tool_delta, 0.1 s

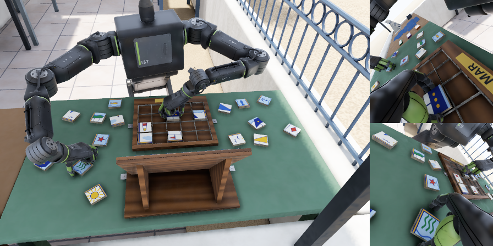R -355 788 578, 0 100 0, 53 0 85, 79, tips 15 -1 124, 24 93 125, 6 94 125, -10 40 66, -21 39 60. L -33 771 843, -1 100 1, 100 1 10, 51, tips 15 -12 124, 24 -78 125, 6 -78 125, -10 -42 56, -22 -42 51. Base. Camera 793, 2 70 72, 100 -3 0

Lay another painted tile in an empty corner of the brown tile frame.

R501498500501500500497t500502500i500498500m500498500r500500500l500500500 L500501500500500500485t501486499i499507500m500507499r500500500l500500500 B500500500
